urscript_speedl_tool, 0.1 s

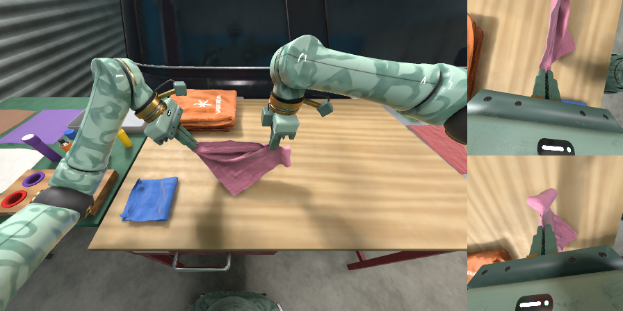R 113 313 317, 0 100 3, 0 3 -100, 3. L -118 313 319, 51 86 3, 0 4 -100, 3. Base. Head 0 49. Camera 1250, 0 75 66, 100 0 0

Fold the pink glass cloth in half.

speedl(in_tool([0.000, -0.071, 0.060, -0.05, 0.03, 0.00]), a=5) # right
rq_move(253) # right
speedl(in_tool([-0.031, -0.067, 0.054, -0.04, -0.02, 0.01]), a=5) # left
rq_move(243) # left
set_base([0.000, 0.000, 0.00])
set_head([0.00, 0.00])
